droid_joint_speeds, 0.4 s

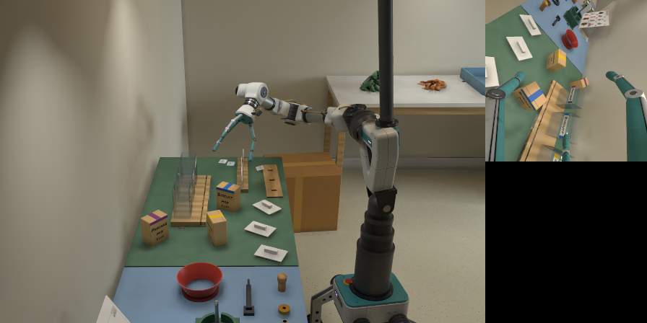R joints 70 58 -38 106 -87 68 -136, 625 -121 263, 50 63 -59, 85 -24 46, 175, tips 0 -96 200, 83 48 200, -83 48 200. Torso joints 258. Base. Camera 860 1881 1156, -13 -89 -43, -99 14 0

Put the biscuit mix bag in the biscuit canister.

[0.01, -0.02, 0.11, 0.04, -0.03, 0.07, 0.04, 0.00, 0.000, 0.000, 0.000, 0.000, 0.000, 0.000, 0.000, 0.000, 0.000, -0.030, 0.000, 0.000, 0.000]
